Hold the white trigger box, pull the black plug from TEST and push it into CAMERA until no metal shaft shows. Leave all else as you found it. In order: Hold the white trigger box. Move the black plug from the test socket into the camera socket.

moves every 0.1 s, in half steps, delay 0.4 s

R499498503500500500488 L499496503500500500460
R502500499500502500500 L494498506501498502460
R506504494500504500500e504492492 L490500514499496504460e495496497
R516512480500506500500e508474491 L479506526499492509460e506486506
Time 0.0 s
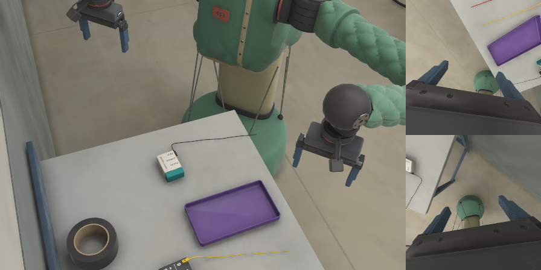C550 R441713506500600500409500542110e362713586 L574718404500600500409500542110e668716468

R527518466500512500500e515458487 L467510539500488513460e514478510
R536528450500518500500e521446476 L450516553500482519460e515488512
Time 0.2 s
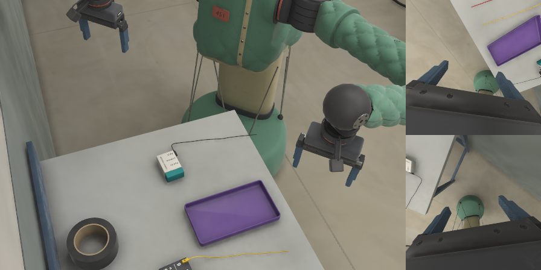C550 R441713506500600500409500542110e362713586 L573718404500600500409500541110e668716468

R546536436497522499500e531434466 L437524565500476525500e515514508
R554544423497524499500e539446445 L426530575499472530500e513534506
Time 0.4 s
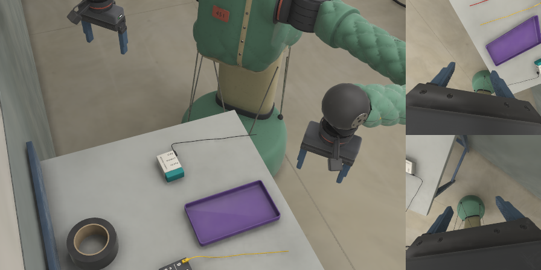C550 R442714504500600500410500543098e362712586 L572718405498600500408498539070e669716469

R557548418498526501500e544480422 L422530581500470532500
R560552415498528501500e547504408 L419530584500468532500
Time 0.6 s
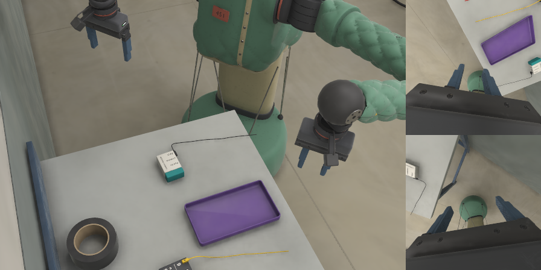C550 R446716499500600501412499548098e363706585 L568720410492600500406493534031e671713471

R560552415497528499500e551510407 L415530586501468534500
R559550417497528499500 L419528584501468534500
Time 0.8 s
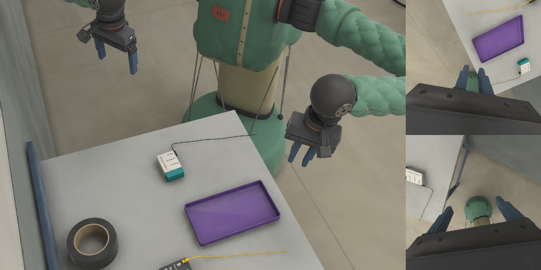C550 R451721491500600500417500556098e367698582 L560724417482598498405483525022e674714472

R562552414497528499500 L417528587501468534500
R562556414498528501500 L420528584501470534500
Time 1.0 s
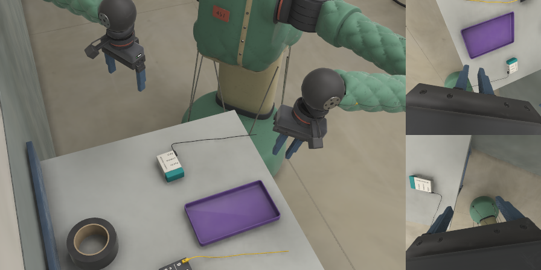C550 R458727482500600501423499564098e371695574 L552727426471596495405472513022e676717474

R562560414500528500500 L420528582501470534500
R557556424497526499500e563524422 L428524575500472532500e485514488
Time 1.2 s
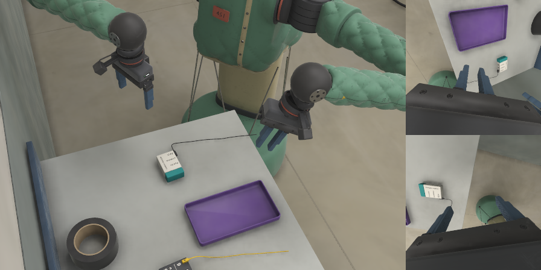C550 R464733472500600501431499572098e376695565 L542731435461592491408461502022e678719475

R547552434497522499500e554524435 L437520565501476527500
R538542449497516499500e547522446 L449514555499482522500
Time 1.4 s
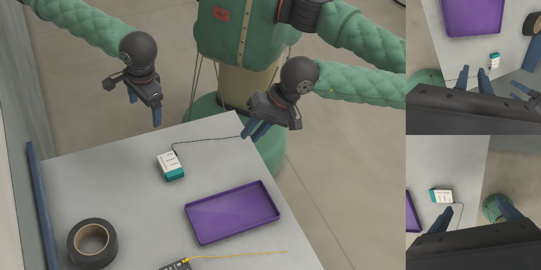C550 R471739462500600500439500579098e382697556 L534735444452586486414450491022e679722475

R528534463498512501500e537524458 L463510540499486515500
R516522478498508501500e524524471 L477506527501492508500
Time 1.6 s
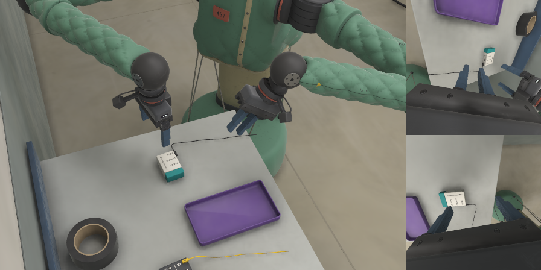C550 R478746453500600501448499585098e389699546 L526738452444580480422440481022e678724474

R509512491e513518483 L487500513499496504500
L496498506
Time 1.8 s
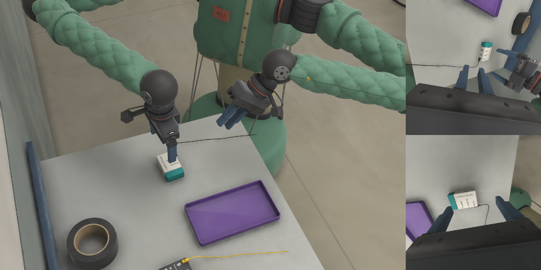C550 R482751446500600501454499589098e395700539 L519740459438575475430433475022e676724473

R501498502
hold
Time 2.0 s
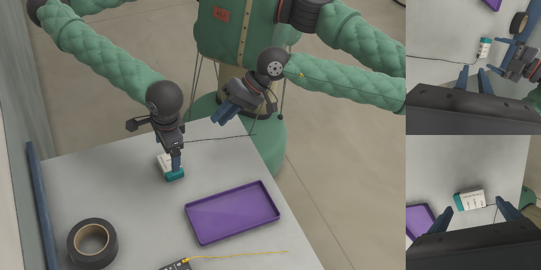C550 R485755442500600501458499591098e399702535 L516742462436572472434430472022e674725471

hold
hold
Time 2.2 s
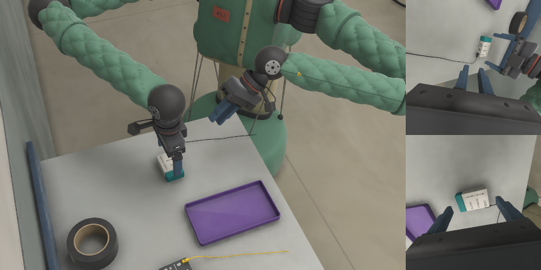C550 R486756441500600500459500591098e400703534 L515742463436571471435429471022e673725471

hold
L499496504
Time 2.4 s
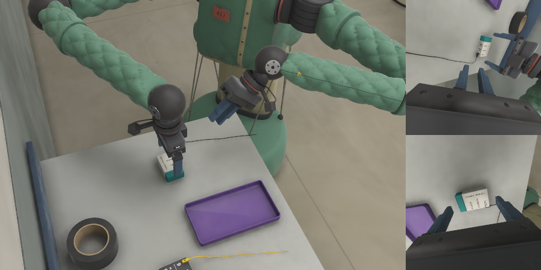C550 R486756441500600500458500591098e400703534 L515742463436571471435429471022e673725471

R497494505500502500500 L498494507
hold
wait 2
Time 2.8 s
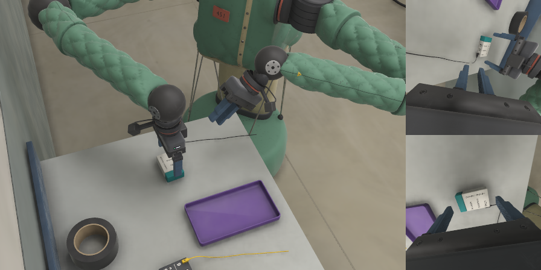C550 R486757441500600500458500591098e400703534 L515742463436571471435429471022e673726471

R499506503
R499518503 L499496503
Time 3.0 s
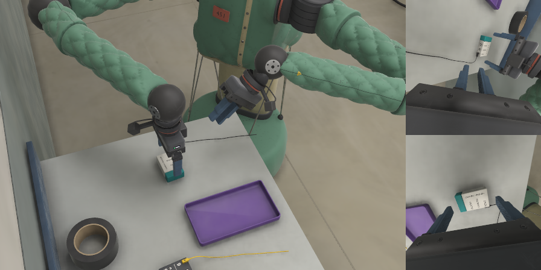C550 R486756441500600500459500591098e400703534 L515742463436571471435429471022e673725471

R499530503
R499534503
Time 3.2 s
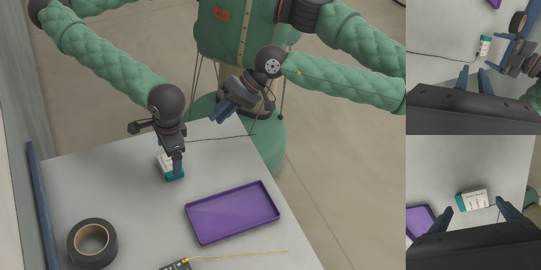C550 R486756441500600500459500591098e400703534 L515742463436571471435429471022e673725471

R497532503
R499522503
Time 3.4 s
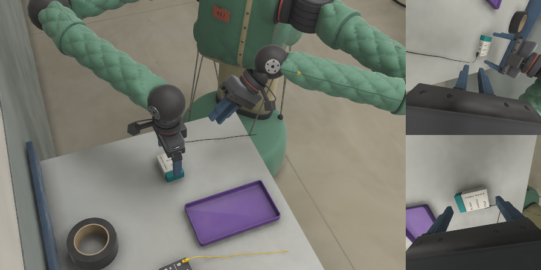C550 R486758441500600500459500591098e400703534 L515742463436571471435429471022e673725471

R499510503
hold
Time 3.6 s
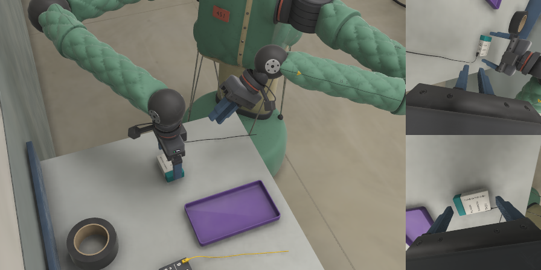C550 R486761441500600500459500591098e399705534 L515742463436571471435429471022e673725471

hold
hold
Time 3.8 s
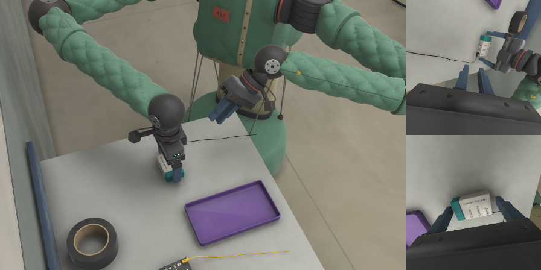C550 R485765441500600500459500591098e399707534 L515742463436571471435429471022e673725471

R501496502499500498460
R499496503500500500460
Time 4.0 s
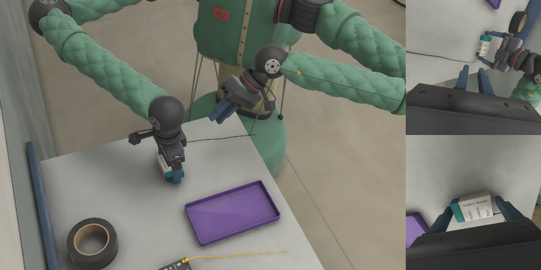C550 R485766441500600500459500591098e399708534 L515742463436571471435429471022e673725471

R499498503500500500460
R501498502500498500460
R499498503500500500490
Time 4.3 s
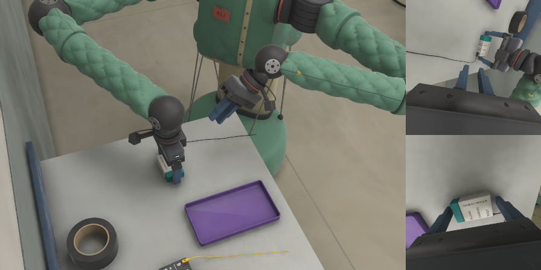C550 R485766441500600500459500591098e399708534 L515742463436571471435429471022e673725471

R499498503500500500490
R499498503500500500490
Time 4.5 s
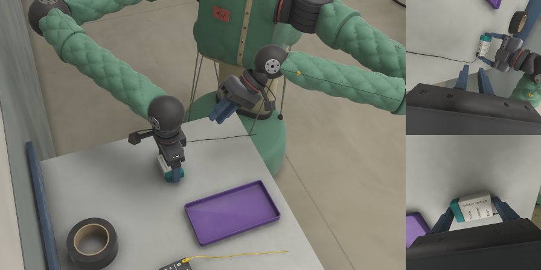C550 R485766441500600500459500591079e399708534 L515742463436571471435429471022e673725471

hold
hold
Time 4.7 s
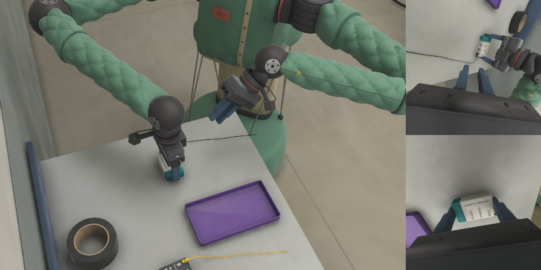C550 R485766441500600500459500591079e399708533 L515742463436571471435429471022e673725471

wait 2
R501490504499500498500
R501482504503500495500 L496498501
R504470505507500483500 L489498499
R507466508511500471500 L482500496
R510464509518500460500 L470502491
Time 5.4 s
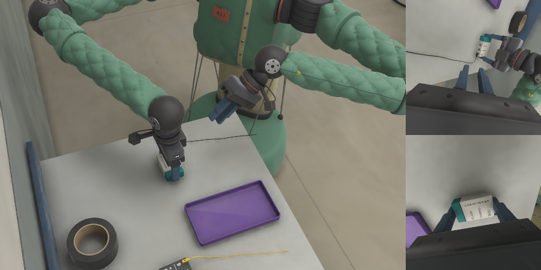C550 R485766441500600500459500591079e399708534 L515742463436571471435429471022e673725471

R513468508522500453500 L458504487
R513478508523500450500e492568496 L454506482
